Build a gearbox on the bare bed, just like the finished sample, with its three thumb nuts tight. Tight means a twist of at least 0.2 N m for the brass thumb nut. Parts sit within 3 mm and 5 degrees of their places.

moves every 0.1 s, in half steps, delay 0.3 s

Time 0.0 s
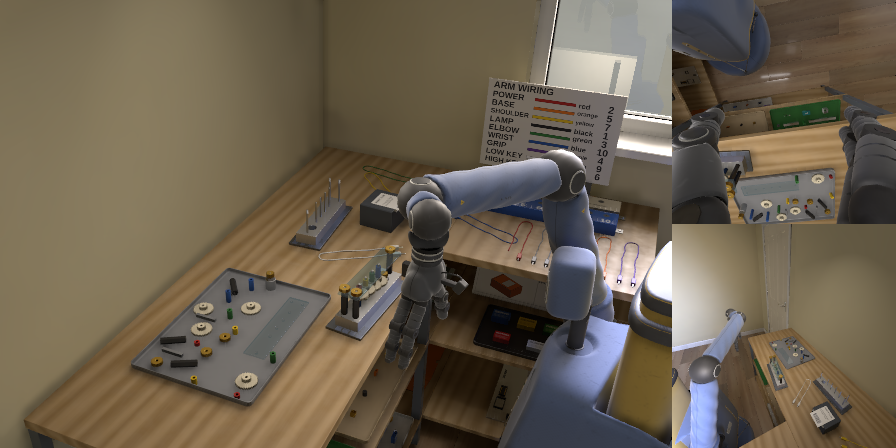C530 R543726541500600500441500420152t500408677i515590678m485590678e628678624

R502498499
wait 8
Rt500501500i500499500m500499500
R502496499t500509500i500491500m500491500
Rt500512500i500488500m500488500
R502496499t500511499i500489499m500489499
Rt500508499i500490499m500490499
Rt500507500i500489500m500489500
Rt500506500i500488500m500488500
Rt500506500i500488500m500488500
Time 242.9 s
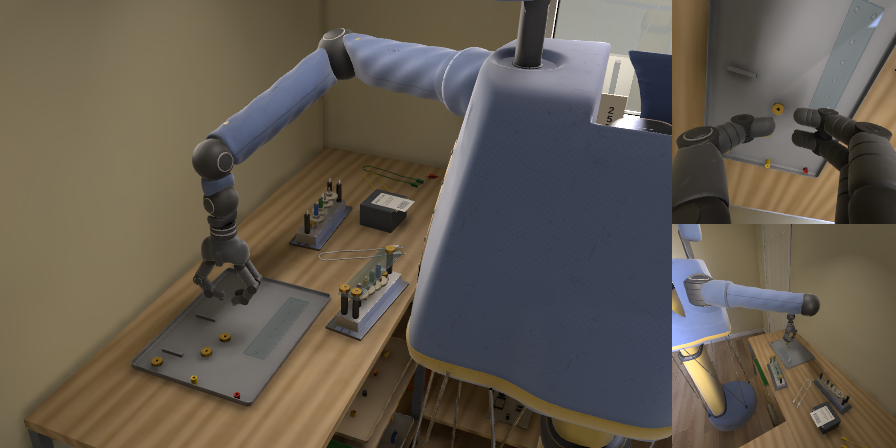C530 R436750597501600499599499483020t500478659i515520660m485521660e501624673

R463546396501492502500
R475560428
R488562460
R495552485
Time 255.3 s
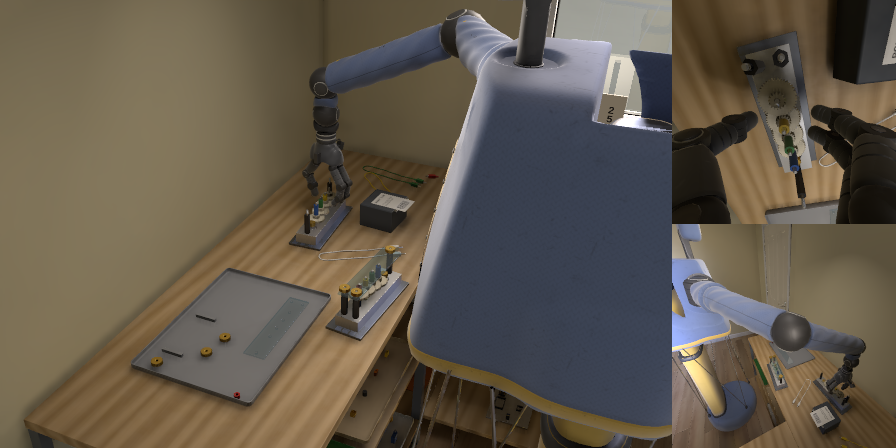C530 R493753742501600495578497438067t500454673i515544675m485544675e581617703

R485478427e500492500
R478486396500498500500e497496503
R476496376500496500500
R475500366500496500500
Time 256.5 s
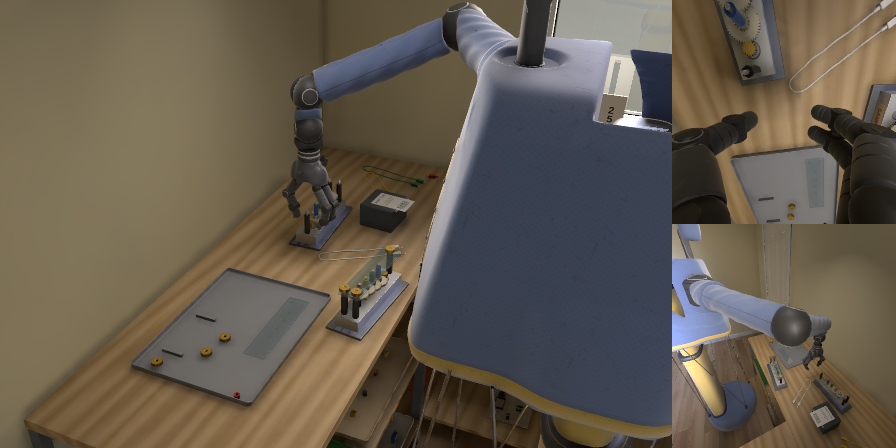C530 R482745686501600497582498443067t500454673i515544675m485544675e579614703

R474506362500492500500e416514485
R474504364500494500500
R474504364500494500500
R472504364500494500500
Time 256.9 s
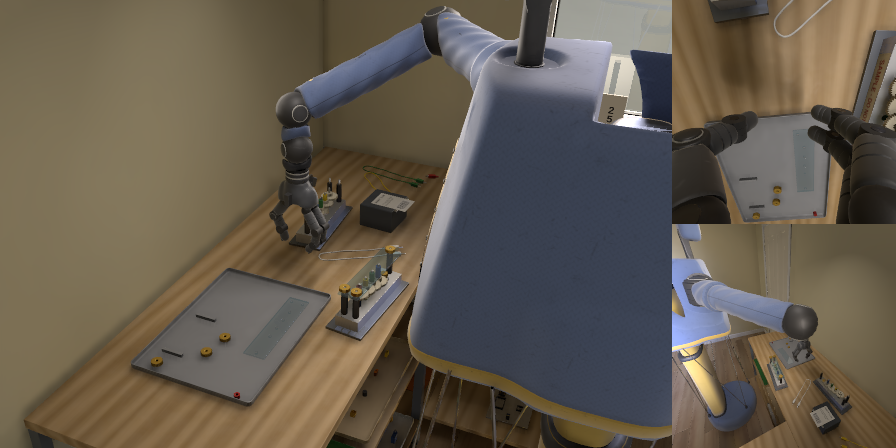C530 R475746654501600498585498447067t500454673i515544675m485544675e559617700

R474504362500492500500e396516464
R474504362500492500500e391514457
R472504362500494500500e392520451
R474506362500494500500e391528443
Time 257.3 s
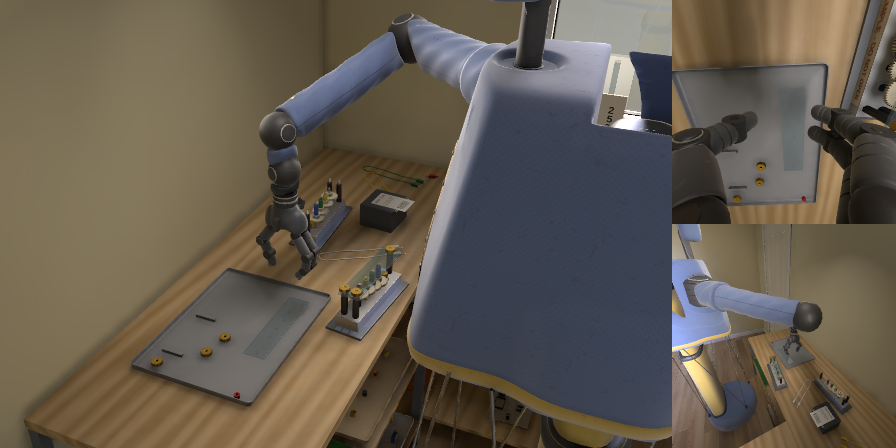C530 R469747630501600499587499451067t500454673i515544675m485544675e543620696

R474504362500494500500e391526436
R474502364500494500500e390522426
R472504364500494500500e393522419
R474506362e397524414
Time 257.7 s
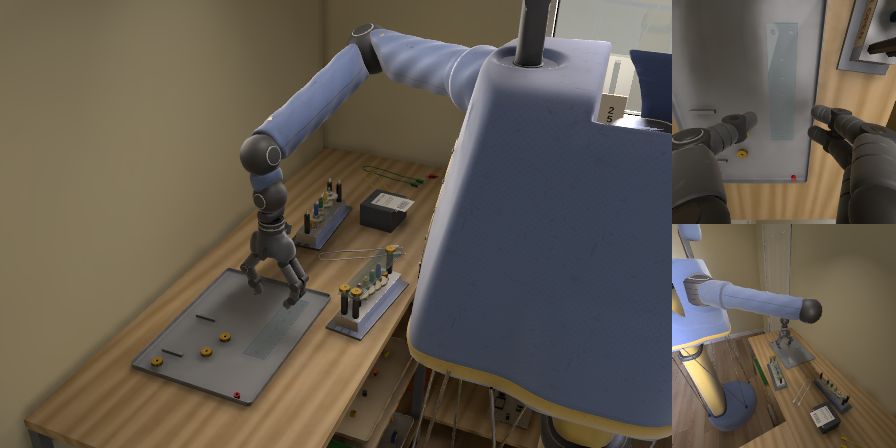C530 R463749598501600499590499456067t500454673i515544675m485544675e512625681

R474512364500496500500e401528404
R475520366501496502500
R477534380501496502500e419526403
R482548405e433510414
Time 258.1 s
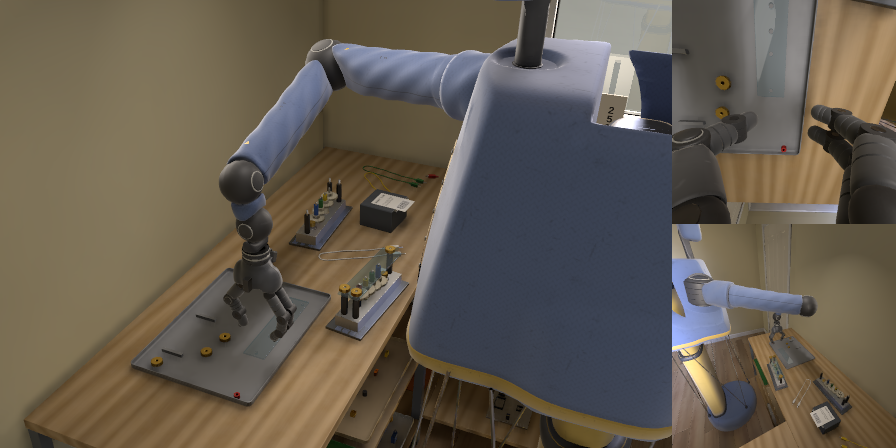C530 R457750573501600500591499458067t500454673i515544675m485544675e494629666

R489554436e457512440
R497548468
R500532492498500501500
R502516499
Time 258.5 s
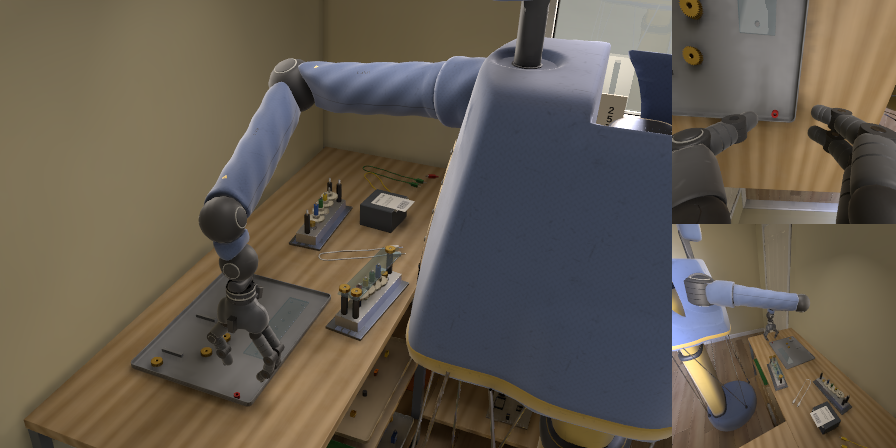C530 R452758548501600501592500460067t500454673i515544675m485544675e475633645

R500504500
R499500498
hold
hold
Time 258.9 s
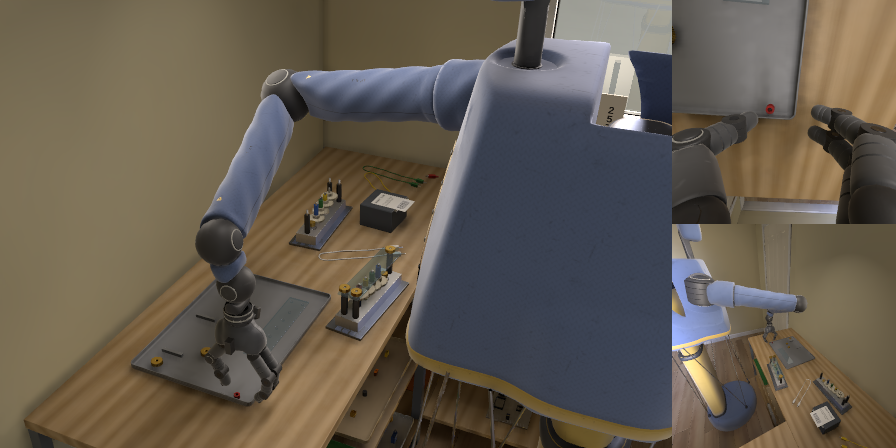C530 R452766544501600500592499461067t500454673i515544675m485544675e473637640

R501498498
hold
hold
R508498498488500501500
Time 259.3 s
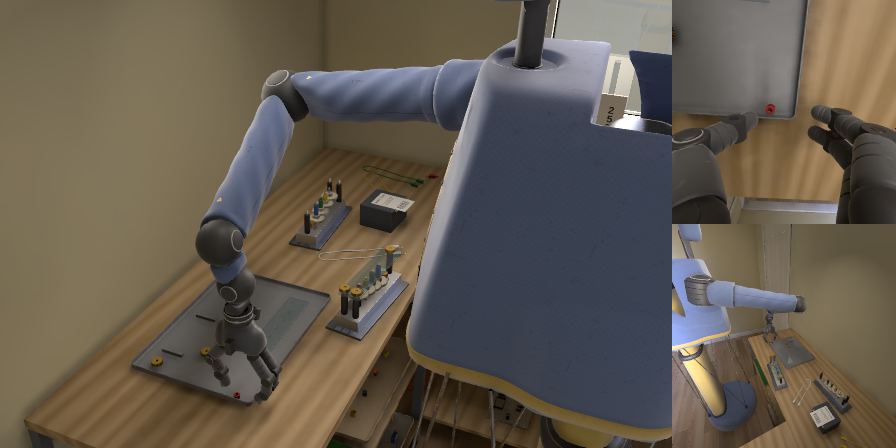C530 R451766544500600500592500461067t500454673i515544675m485544675e473637641

R514498498474502504500e560512576
R521498502457504504500e588498607
R525496499445504506500e604484619
R523494499445504506500
R518496499452502506500
